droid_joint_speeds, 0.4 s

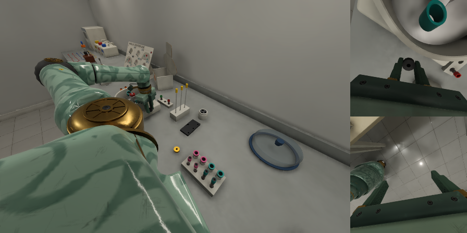R joints 91 31 80 94 48 131 9, 198 -677 197, 0 0 -100, 0 -100 0, 110. L joints 91 120 -100 104 117 -85 136, 213 624 88, 3 -3 -100, 79 61 1, 28. Torso joints 288. Base. Head 65 43. Camera 121 75 529, 31 66 -68, 91 -42 0

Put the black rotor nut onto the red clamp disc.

[0.00, 0.00, 0.00, 0.00, 0.00, 0.00, 0.00, 0.00, -0.17, 0.05, 0.52, -0.55, 0.65, -0.52, 0.28, 0.80, 0.000, 0.000, 0.000, 0.000, 0.00, 0.00]
